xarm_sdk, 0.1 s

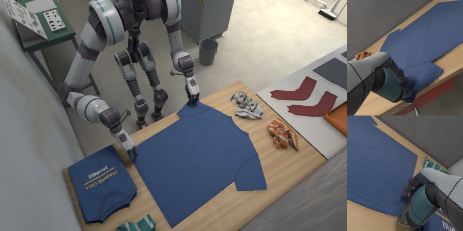R 577 -405 850, 0 0 -100, 100 -5 0, 46, tips 20 24 154, 31 93 156, 6 88 155. L 484 99 858, 1 0 -100, -100 6 -1, 0, tips 21 -47 154, 32 -63 155, 6 -60 154. Base. Camera 1143 -495 1971, -46 32 -83, 57 82 0
right.set_servo_cartesian([577.1, -404.6, 849.9, -179.8, 0.0, 87.1])
right.set_gripper_position(330)
right.move_thumb(20.1, 23.9, 153.5)
right.move_index(31.1, 92.6, 156.5)
right.move_middle(5.7, 88.5, 155.0)
left.set_servo_cartesian([484.4, 99.3, 857.6, -179.6, 0.1, -93.5])
left.set_gripper_position(0)
left.move_thumb(21.4, -47.4, 153.9)
left.move_index(31.8, -63.2, 155.2)
left.move_middle(6.1, -60.5, 154.4)
base.move(0.0, 0.0, 0.0)

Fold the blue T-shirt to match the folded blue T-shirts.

right.set_servo_cartesian([580.4, -402.3, 847.1, -179.9, 0.0, 87.0])
right.set_gripper_position(384)
right.move_thumb(20.5, 19.9, 153.1)
right.move_index(30.1, 95.3, 154.8)
right.move_middle(6.0, 94.1, 154.4)
left.set_servo_cartesian([484.2, 99.4, 857.5, -179.6, 0.0, -93.5])
left.move_thumb(25.1, -78.9, 140.5)
left.move_index(27.9, -41.1, 145.4)
left.move_middle(6.9, -50.7, 149.3)
